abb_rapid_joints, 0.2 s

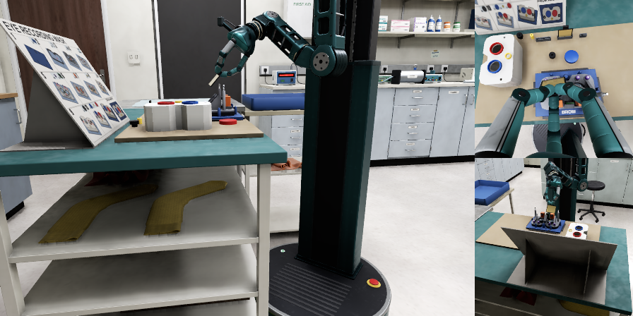R joints 98 -10 138 72 -100 93, 221 -283 1028, 46 -44 -77, -89 -27 -37, 3, tips 0 -7 151, 9 5 152, -11 6 152. Torso joints 755. Base. Camera 1046 402 1014, -77 -58 -26, -60 80 -1
MoveAbsJ [97.5,-10.5,138.1,71.7,-100.2,93.1], vmax, fine, tool0;
g_MoveTo 3.4;
Set_thumb [0.0,-7.0,151.3];
Set_index [8.7,5.0,151.5];
Set_middle [-11.2,6.5,152.0];
Set_torso [755.1];
Set_base [0.0,0.0,0.0];

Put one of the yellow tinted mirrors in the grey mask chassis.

MoveAbsJ [110.8,-16.9,135.3,80.0,-105.8,78.1], vmax, fine, tool0;
g_MoveTo 0.0;
Set_thumb [-1.0,1.9,146.4];
Set_index [-7.3,1.0,142.5];
Set_middle [6.8,-2.5,140.0];
Set_base [0.1,0.0,0.0];
